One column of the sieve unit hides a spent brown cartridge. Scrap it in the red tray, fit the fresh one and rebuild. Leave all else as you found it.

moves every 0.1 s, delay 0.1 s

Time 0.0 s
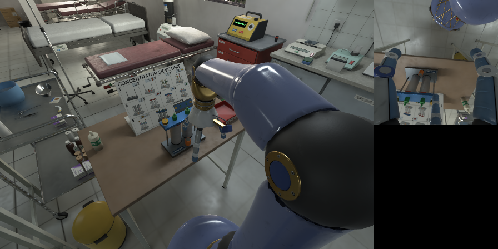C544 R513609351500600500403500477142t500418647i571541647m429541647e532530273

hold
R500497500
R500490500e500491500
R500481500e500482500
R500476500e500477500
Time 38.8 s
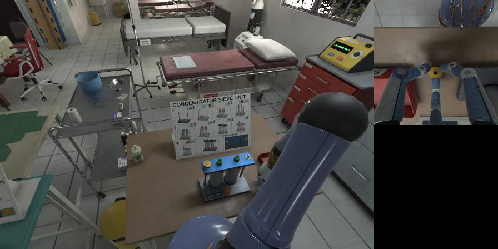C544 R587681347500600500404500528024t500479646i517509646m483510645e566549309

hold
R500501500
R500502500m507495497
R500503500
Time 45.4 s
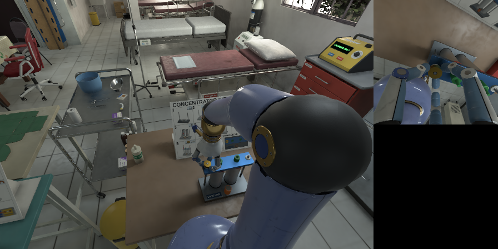C544 R521639347500600500600500510026t500478647i517510646m481511646e531531280

R500499500500453500500
R500499499500442500500t500508496i491494495m511495495
R501499499500439500500t500509496i490493494m512494494
R501499500500438500500t500510496i488492494m513493494
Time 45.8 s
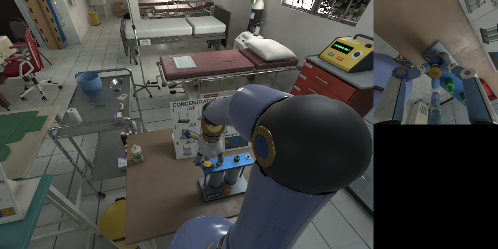C544 R521639347500600500572500570025t500479646i517510646m482510646e531531280

R501499500500439500500i487492493
R501499500500440500500i487493493m511493494
R501499500499439500500
R501499500499439500500
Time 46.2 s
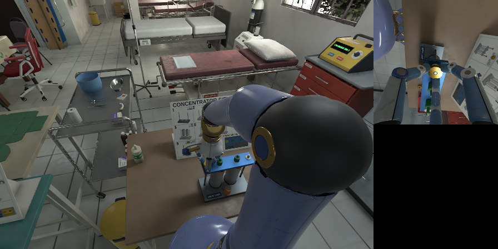C544 R521639347500600500490500600024t500479646i517509646m483510646e531531280

R501499500500439500500
R501499500500439500500
R501499500500439500500
R502499500500439500500
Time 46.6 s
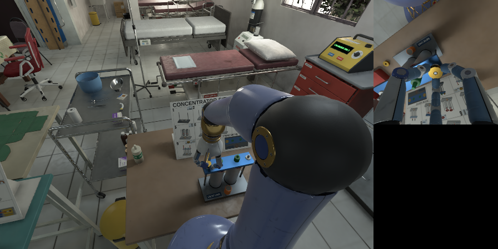C544 R521639347500600500416500554024t500479646i517510646m483510646e531531280

R502499500500439500500
R501499501500439500500
R501499501500439500500i487491493m512491494
R501499501500438500500
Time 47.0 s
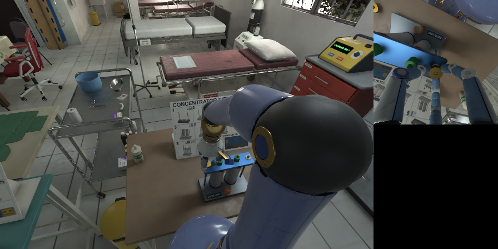C544 R521639347500600500405500469024t500480646i517510646m482511646e531531280

R501499501500438500500
R501499501500439500500
R501499501500444500500t500507497i490493495m510494495
R500499501500465500500t500502499i497498499m504498499
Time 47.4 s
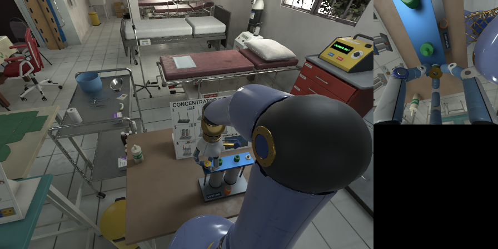C544 R521639347500600500465500406024t500480646i516510646m482510646e531531281

Rt500499500i501500500m500501500
R500499501500500500500t500499500i501500500m499501500
R500499500500507500500t500498500i502500500
R500496500500527500500t500498500i502501500m498500500
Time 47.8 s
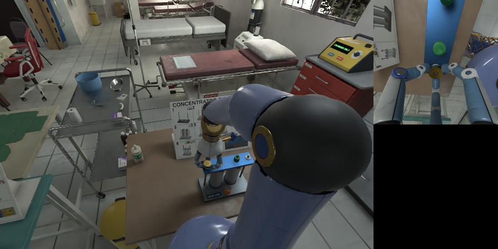C544 R521639347500600499483500401028t500479646i518512646m480512646e531531280

R500492500501548500500t500497500i502501499m498501499
R501488500501558500500i502501500m498501500
R500487500500560500500t500498500i503501500
R500492500499561500500
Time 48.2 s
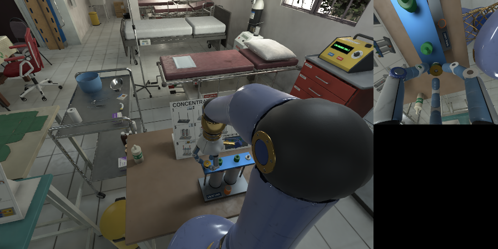C544 R521635347500600500425500434033t500475646i520513646m478513646e530531277

R500497500500561500500t500499500
R500500500500561500500m499500500
R500500500500561500500
R500500500500562500500
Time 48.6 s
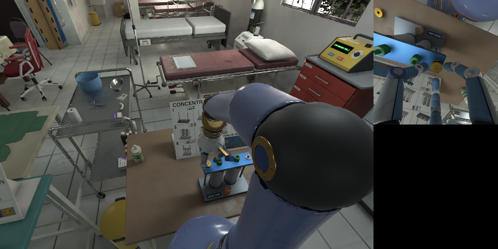C544 R521634347500600500402500518036t500474646i522513646m478513646e530531277

R500500500500561500500
R500500500500561500500
R500500500500561500500
R500500500500561500500
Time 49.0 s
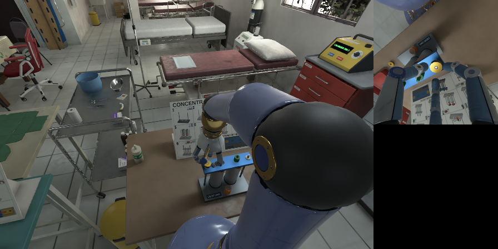C544 R521634347500600500453500588036t500474646i522513646m477513646e530531277

R500500500500561500500
R500500500500561500500
R500500500500561500500
R500505500500560500500
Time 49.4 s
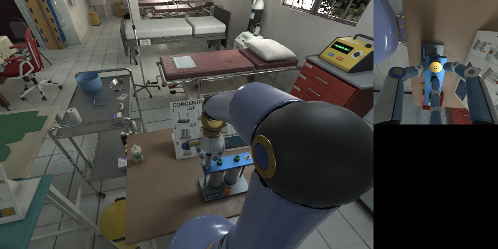C544 R521634347500600500540500592036t500474646i522513646m477513646e530531277

R500511500501561500500
R500512500501561500500
R500509500500556500500t500501500i499499500m502499500
R501505500500535500500t500504500i497498500m504498500
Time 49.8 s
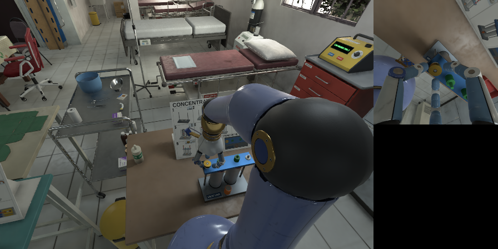C544 R521638347500600500596500527036t500474646i522513646m477513646e531531280

hold
R500500500500500500500t500503500i497498500m504498500
R500500500500493500500t500498500i497498500m503498500
R500500500500473500500t500501499i498499499m502499499
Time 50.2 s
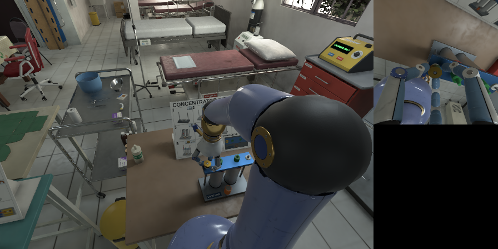C544 R521639347500600500600500508028t500477646i519511646m481511646e531531280

R500499500500452500500t500505498i495497497m506497497
R500499500500441500500t500506498i495497497m507497497
R500499500500440500500t500506498i494496497m508496496
R500499500500439500500t500507498i493495497m509496496
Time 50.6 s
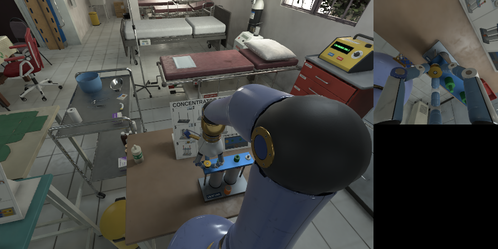C544 R521639347500600500571500570026t500478646i517511645m482509646e531531280

R500499500500439500500t500508497i491494496m510495495
R500499500500439501500t500509497i489493495m511494495
R500499500499439500500t500510496i488492494m513493494
R501499500500439500500
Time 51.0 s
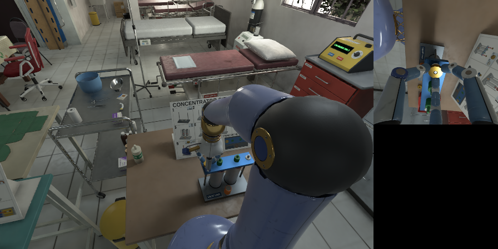C544 R521639347500600500490500599025t500479646i517511645m483510645e531531280

R501499500500439500500e504500500
R501499500500439500500m512493494
R501499500499435500500
R501499500500436500500
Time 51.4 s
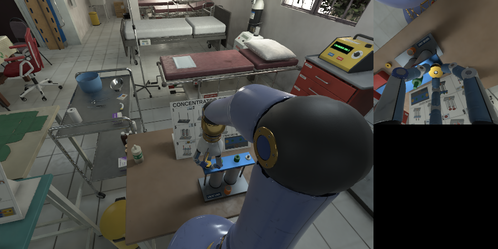C544 R521639347500600500417500555024t500479646i518511646m484510646e532531280

R501500500500438500500
R501499500500438500500i487491493
R501499500499439500500
R501500500500440500500
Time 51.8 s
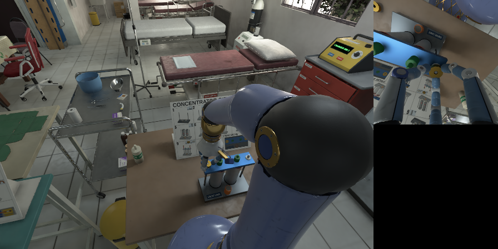C544 R521639347500600500405500468024t500480645i517511646m483510646e532531280

R501500500500439500500
R501499500500439500500
R501499500500443500500t500506497i490493495m510494495
R501499500500465500500t500502499i497498498m504498498
